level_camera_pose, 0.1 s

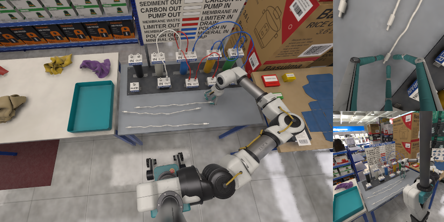R 329 953 451, 0 100 0, -8 0 100, 32, tips 0 -23 200, 19 11 199, -19 11 199. Base. Camera 1739, 0 93 36, 100 1 0
R582738363500600500492500600032t500500500i500500500m500500500 B500500500

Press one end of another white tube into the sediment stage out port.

R581742362500600501492499600032i500500501
